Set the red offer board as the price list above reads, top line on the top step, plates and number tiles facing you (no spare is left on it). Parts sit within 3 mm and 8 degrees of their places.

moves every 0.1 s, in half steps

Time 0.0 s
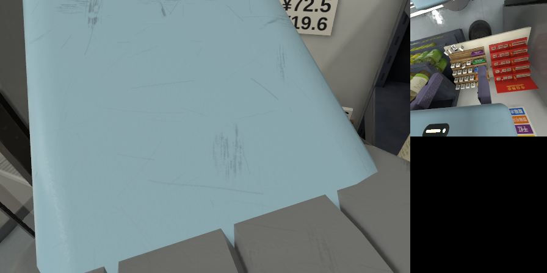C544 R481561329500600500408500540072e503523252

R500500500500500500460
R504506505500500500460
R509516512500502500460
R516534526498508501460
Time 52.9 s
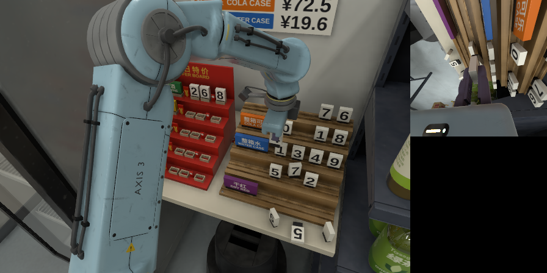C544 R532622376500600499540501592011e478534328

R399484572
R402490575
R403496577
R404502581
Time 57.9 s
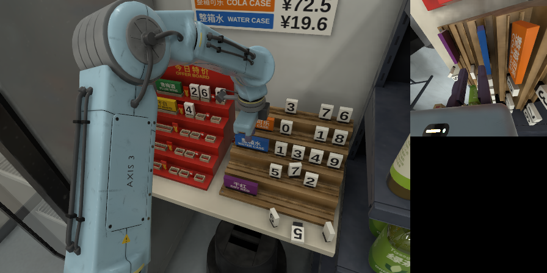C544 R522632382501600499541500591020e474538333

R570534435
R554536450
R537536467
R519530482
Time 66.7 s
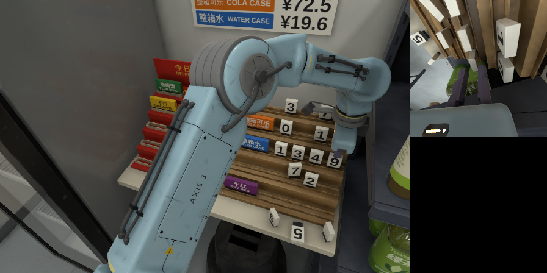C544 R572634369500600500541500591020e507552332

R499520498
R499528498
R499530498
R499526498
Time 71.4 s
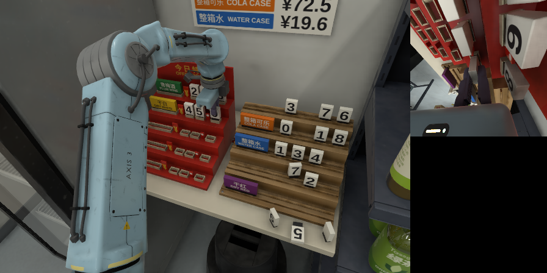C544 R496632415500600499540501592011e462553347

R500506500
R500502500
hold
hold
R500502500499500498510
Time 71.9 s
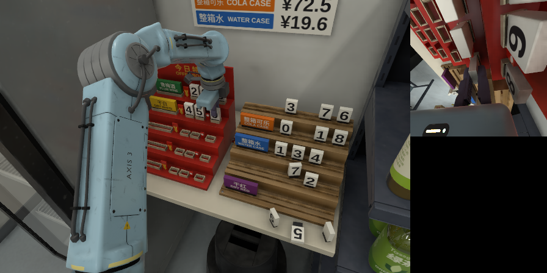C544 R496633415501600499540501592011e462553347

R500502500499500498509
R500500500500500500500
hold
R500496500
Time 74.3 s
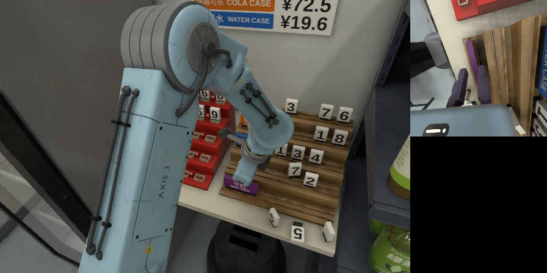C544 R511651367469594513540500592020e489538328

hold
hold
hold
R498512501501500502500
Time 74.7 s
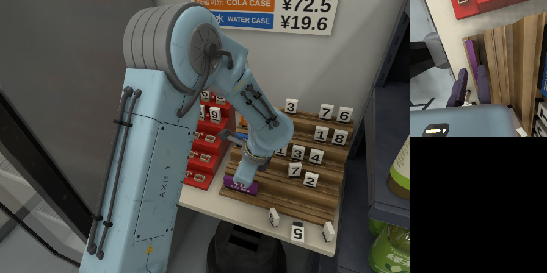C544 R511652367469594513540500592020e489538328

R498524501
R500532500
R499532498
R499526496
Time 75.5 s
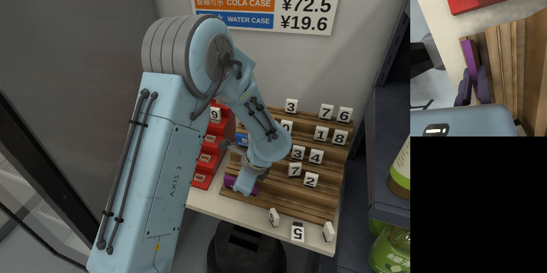C544 R511660366468594513540501592011e493543331

R500502500
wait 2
R500500500
R500498500
R500490500
R497478503
R487468511
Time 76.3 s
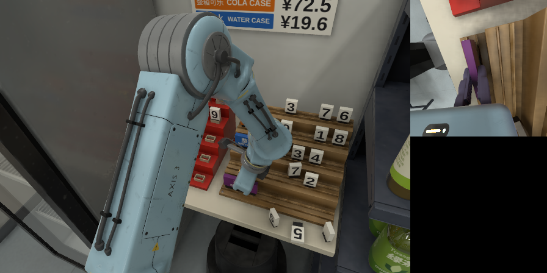C544 R510657366469594513540501592011e492541331

R472458521
R450452538
R432448553
R421450562
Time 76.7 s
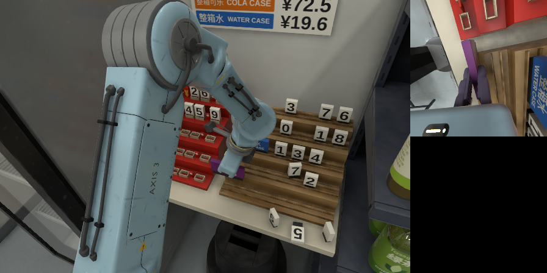C544 R500647374469594513540501592011e482536329

R416450566
R413452569
R411456572
R413462575
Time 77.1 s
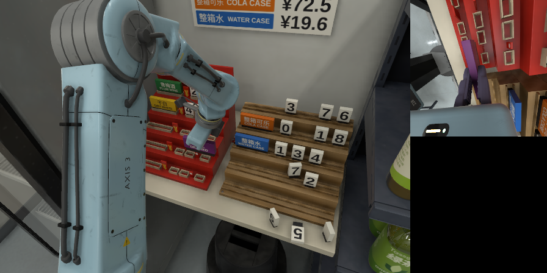C544 R481636389469594513540501592011e468534329

R416466578
R415468581
R417474580
R421482579
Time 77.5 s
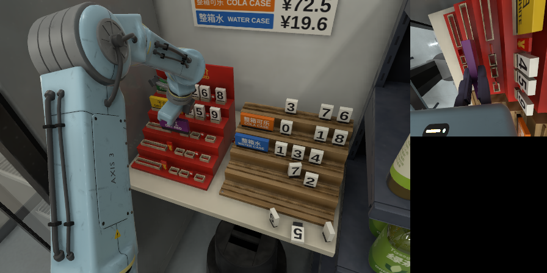C544 R463630407469594512540501592011e457538334

R427490574
R444506557
R460520543
R477530525
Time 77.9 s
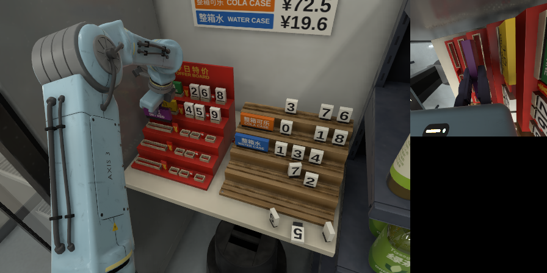C544 R449630420469594512540501592011e451547342

R490534512
R495532504
R499526503
R500514500
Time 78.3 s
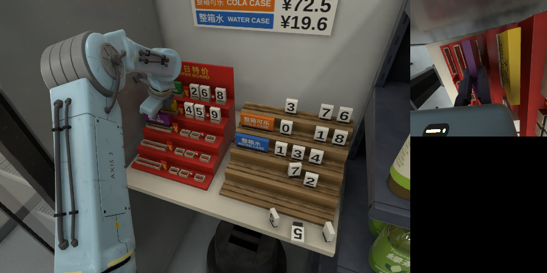C544 R448637422469594513540501592011e450551345

hold
hold
R502504499
R500508500
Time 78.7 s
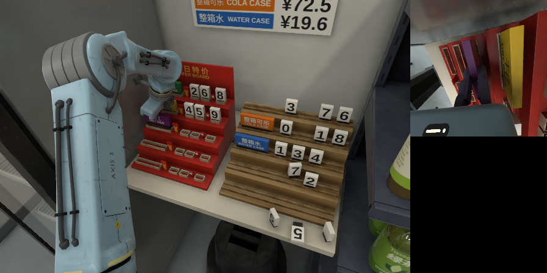C544 R448638422469594513540501592011e450551345

R500512500
R500514500
R502514499
R500512500
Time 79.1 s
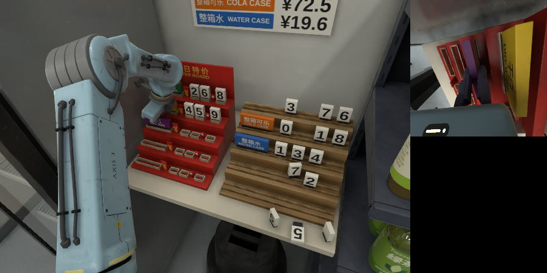C544 R448641422469594513540501592011e451552346

R500508500
hold
hold
R500502500500500500510
R500502500500500500509
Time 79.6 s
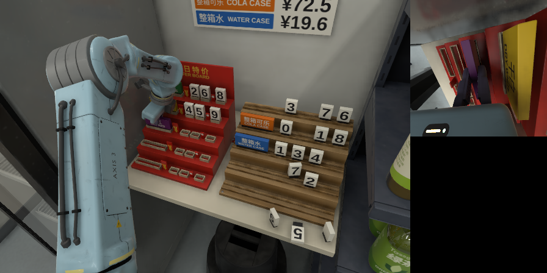C544 R448642422469594513540501592016e451552346

hold
hold
R500496500
R501492502
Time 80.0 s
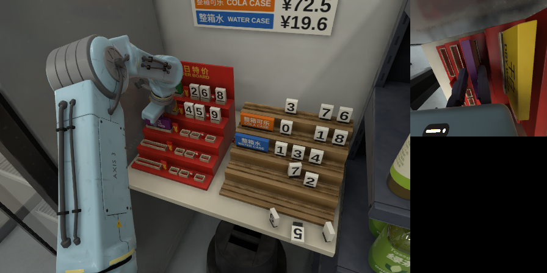C544 R448641422469594513540501592020e451552346

R501484502
R501476502
R506464500
R516452496
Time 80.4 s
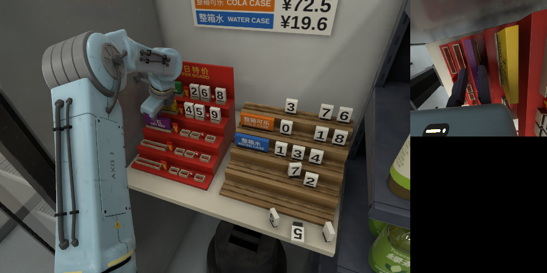C544 R449635422469594513540501592020e451550345

R537450490
R563456487499500498500
R587464482498500494500
R607474477497500493500
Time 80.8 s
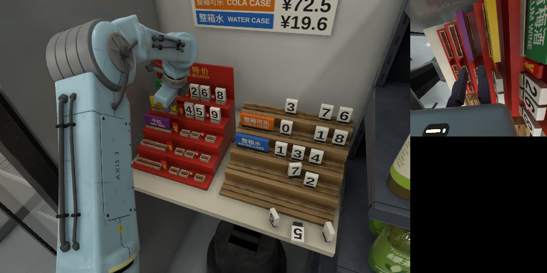C544 R464626418471595512540500592020e457545341

R618480473497500491500
R621484474497500491500
R619484475497500491500
R620484472496500489500
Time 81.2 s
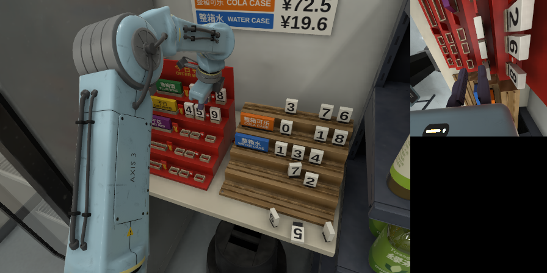C544 R491622413478597510540500592020e468543339

R620484472496500489500
R621484474496500489500
R622484473497502491500
R621484474497502491500
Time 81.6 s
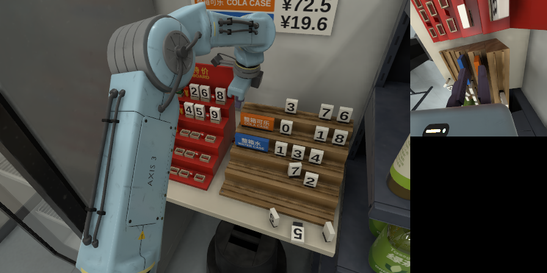C544 R518618407486599507540499591020e479545338

R621484474496500489500
R619486475496500489500
R618486473496500489500
R620484472497500491500
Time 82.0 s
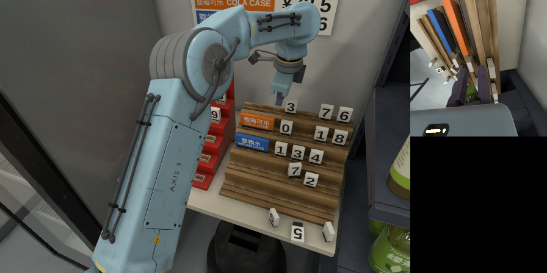C544 R545615401494600504540499592020e493550339

R619484475497500491500
R621484474496500489500
R609490476497500491500
R591496481
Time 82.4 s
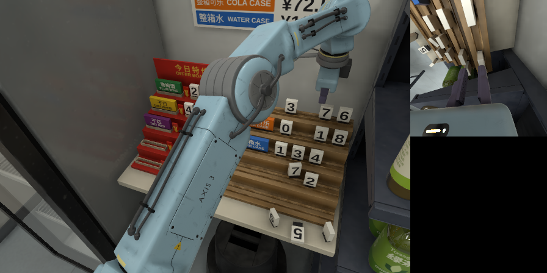C544 R570612395500600501540499592020e509561338

R575500485501500497500
R560506488501500497500
R545514490501500497500
R526520497
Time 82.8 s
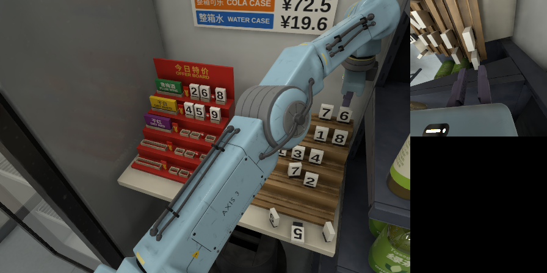C544 R582614392502600502540498592020e522574336

R513520500500500500500
R504514500
R500506500
hold
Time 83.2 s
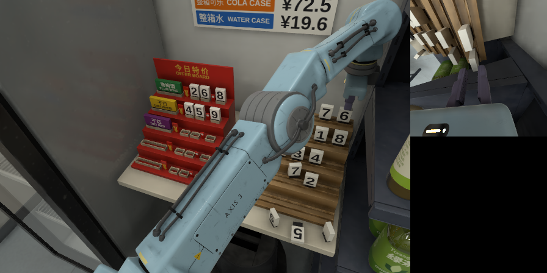C544 R583616392502600501540498592020e524577336

hold
R501508502498500501500
R500518500
R500530500498502501500
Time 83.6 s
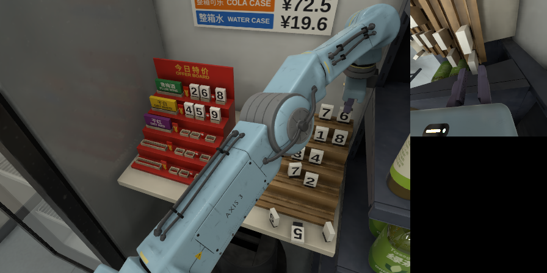C544 R583619392501600500540499592020e524578336

R497530499499500503500
R499526496
R500518494498500501487
hold
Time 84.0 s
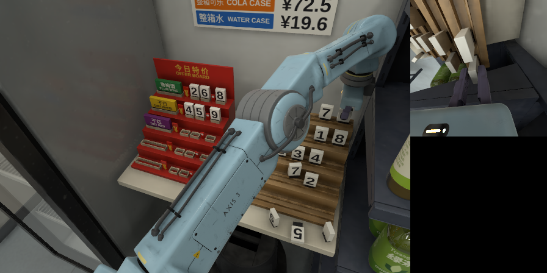C544 R582624392500600499540501592013e523577337

R500502500
hold
hold
R500500500
R500496500
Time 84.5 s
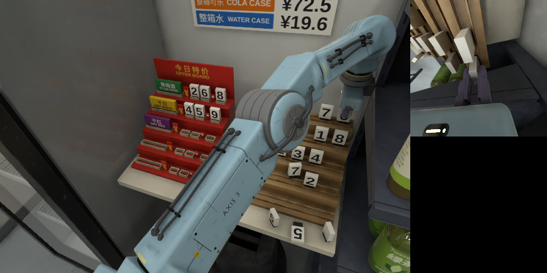C544 R582624392500600499540501592011e523577337

R500488500
R499478498
R499464498502500499500
R497450499
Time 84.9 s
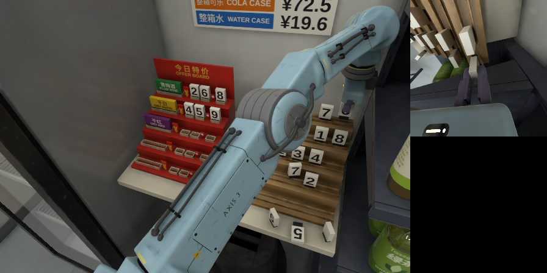C544 R582617391500600500540500592011e523576336

R489444500
R477450502
R455460506
R438472506498500501500
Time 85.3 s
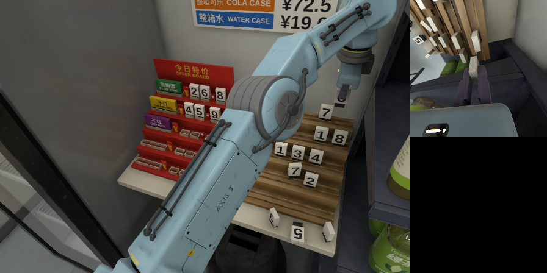C544 R575608392500600500540500592011e519569336

R423482505
R418496503
R410500506e413434502
R397502509
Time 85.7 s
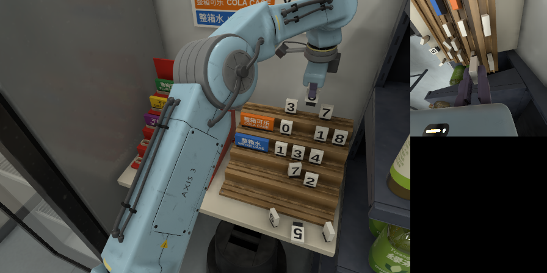C544 R556606393500600500540500592011e501552336

R384506509
R380510511
R382516514
R385522517
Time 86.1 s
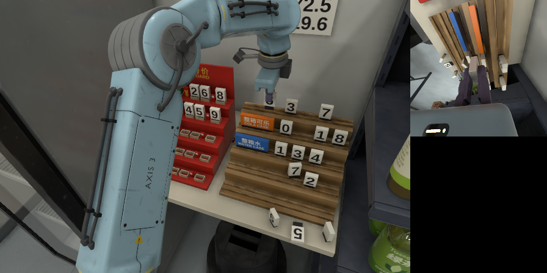C544 R530610396500600499540500592011e482542335

R384526520
R385532524
R390540526
R391544528
